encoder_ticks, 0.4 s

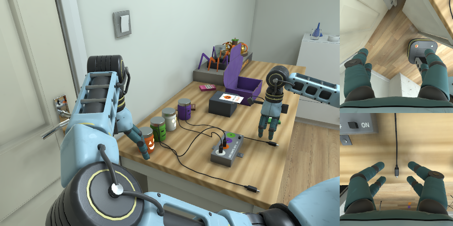R joints 100 23 -86 69 -84 101 -89, 552 -117 58, -1 -1 -100, 72 -69 0, 47, tips 18 -32 131, 19 32 131, -19 32 131, -19 -33 131. L joints 12 125 5 97 -53 102 -81, 363 439 192, 0 0 -100, 0 -100 0, 112, tips 19 66 131, 19 -66 131, -19 -66 131, -19 66 131. Torso joints 485. Base. Camera -151 411 576, 86 -18 -47, -21 -98 -2
3185,2309,1070,2837,1093,3198,1035,47,18,-32,131,19,32,131,-19,32,131,-19,-33,131,2179,3468,2107,3147,1443,3206,1122,112,19,66,131,19,-66,131,-19,-66,131,-19,66,131,485,0,0,2048

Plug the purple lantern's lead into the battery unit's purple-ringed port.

3176,2316,1067,2849,1088,3185,1038,42,18,-27,131,19,27,131,-19,27,131,-19,-28,131,2179,3468,2107,3147,1444,3206,1122,112,19,66,131,19,-66,131,-19,-66,131,-19,66,131,485,0,0,2048
